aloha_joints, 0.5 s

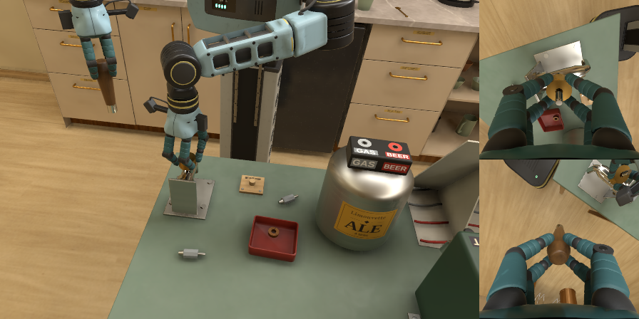R joints 94 48 -77 100 -84 105 -165, 475 -205 1108, 0 0 -100, 79 62 0, 11, tips 19 -14 130, 19 13 130, -19 12 130, -19 -13 130. L joints 91 6 -101 67 -85 80 -130, 524 -5 952, 0 0 -100, -99 17 0, 16, tips 19 16 130, 19 -16 131, -19 -14 130, -19 14 131. Torso joints 738. Camera 1074 231 1464, -74 -16 -65, -25 97 4
[1.585, 0.111, -1.771, 1.163, -1.484, 1.396, -2.269, 0.14, 0.019, 0.016, 0.130, 0.019, -0.016, 0.131, -0.019, -0.014, 0.130, -0.019, 0.014, 0.131, 1.645, 0.841, -1.348, 1.748, -1.471, 1.830, -2.884, 0.10, 0.019, -0.014, 0.130, 0.019, 0.013, 0.130, -0.019, 0.012, 0.130, -0.019, -0.013, 0.130, 0.738]

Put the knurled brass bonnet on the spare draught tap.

[1.576, 0.106, -1.760, 1.150, -1.493, 1.402, -2.772, 0.25, 0.019, 0.023, 0.131, 0.019, -0.023, 0.131, -0.019, -0.022, 0.130, -0.019, 0.022, 0.131, 1.645, 0.841, -1.347, 1.748, -1.471, 1.830, -2.884, 0.00, 0.018, -0.005, 0.127, 0.023, -0.001, 0.123, -0.014, 0.000, 0.124, -0.014, 0.000, 0.124, 0.738]
